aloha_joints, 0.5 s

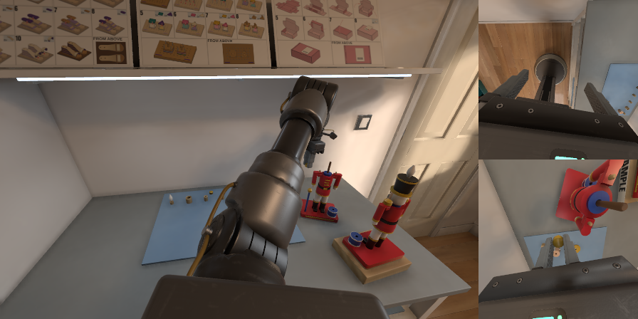R joints 39 129 -123 56 -26 61 28, -188 -835 235, 0 0 -100, -33 94 1, 20. L joints 160 -12 -138 77 -27 79 -163, 456 -24 504, 0 0 -100, 0 -100 0, 110. Torso joints 712. Base. Head -85 28. Camera 58 -92 636, 8 -88 -47, -100 -9 0
[2.798, -0.209, -2.400, 1.345, -0.466, 1.387, -2.838, 1.00, 0.680, 2.246, -2.140, 0.977, -0.447, 1.072, 0.481, 0.18, 0.712, 0.000, 0.000, 0.000, -1.484, 0.485]

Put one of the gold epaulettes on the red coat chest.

[2.798, -0.211, -2.401, 1.343, -0.466, 1.388, -2.838, 1.00, 0.808, 2.302, -2.348, 0.792, -0.480, 1.224, 0.502, 0.00, 0.712, 0.000, 0.000, 0.000, -1.483, 0.485]
